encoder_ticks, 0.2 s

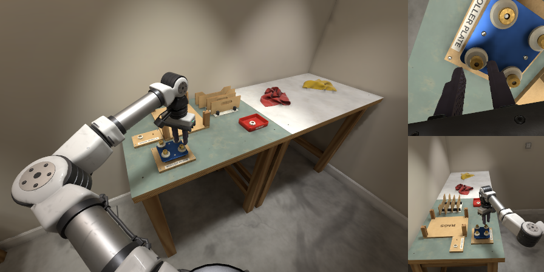R joints -73 97 77 99 81 101 162, 710 198 99, 2 1 -100, 17 99 1, 28. Torso joints 558. Base. Camera 254 17 511, 76 15 -63, 19 -98 0
1221,3157,2922,3170,2973,3198,3891,28,558,0,0,2048

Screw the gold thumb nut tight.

1187,3181,2894,3226,2980,3172,3723,60,558,0,0,2048
